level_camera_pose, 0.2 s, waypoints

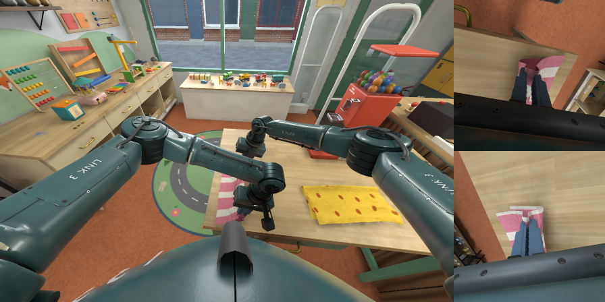R 69 505 450, -27 96 2, 96 27 -6, 2. L 51 506 224, -28 96 1, -96 -28 7, 9. Base. Head 2 44. Camera 1367, 0 69 72, 100 0 0
R517626363473596502596527494002 L513627306472596501404472507009 B500500500 E500500

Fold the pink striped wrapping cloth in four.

R520628363469595502595531494000 L515628306469595501405469507005
